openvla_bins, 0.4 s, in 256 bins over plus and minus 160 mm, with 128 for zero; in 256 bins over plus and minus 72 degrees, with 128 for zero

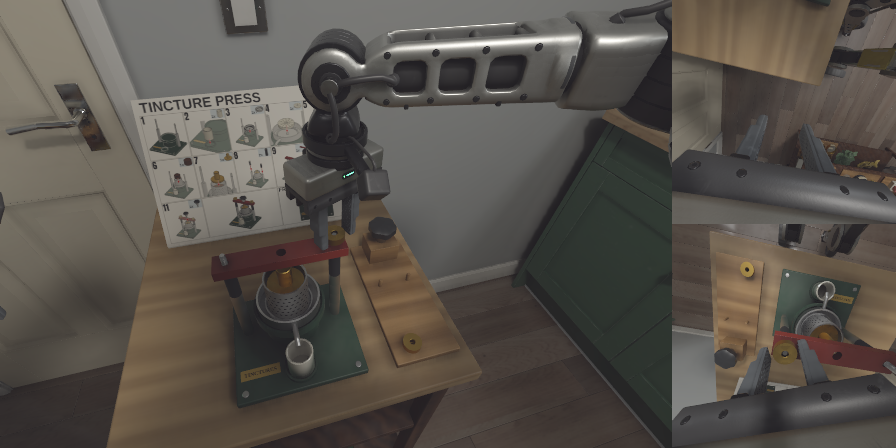R -1 11 446, 0 74 68, -78 42 -46, 37. L -360 110 323, 0 74 68, 26 65 -71, 44. Base. Camera 1318, 0 -73 -68

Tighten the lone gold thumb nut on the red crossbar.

127 128 128 128 128 128 54 128 128 128 128 128 128 102 128 128 128
